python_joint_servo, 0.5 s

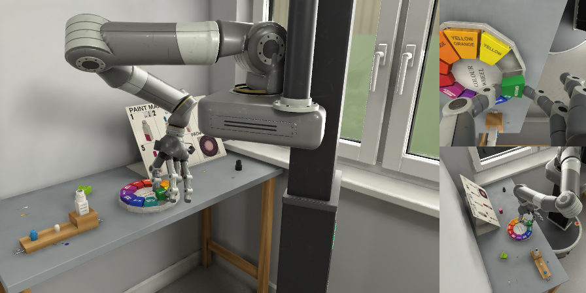R joints -39 85 -55 136 -33 -100 -48, 376 -34 64, 11 33 -94, -92 39 3, 36, tips 0 -32 176, 30 94 176, 0 28 178, -30 94 176. Torso joints 863. Camera -166 835 541, 35 -88 -31, -93 -37 1
arm.servo_j([-0.677, 1.489, -0.954, 2.381, -0.581, -1.740, -0.845])
arm.gripper.move(0.036)
arm.move_thumb(0.000, -0.032, 0.176)
arm.move_index(0.030, 0.094, 0.176)
arm.move_middle(0.000, 0.028, 0.178)
arm.move_ring(-0.030, 0.094, 0.176)
torso.move(0.863)

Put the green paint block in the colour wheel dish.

arm.servo_j([-0.667, 1.508, -0.927, 2.360, -0.562, -1.725, -0.856])
arm.gripper.move(0.022)
arm.move_thumb(0.000, -0.022, 0.174)
arm.move_middle(0.000, 0.013, 0.174)
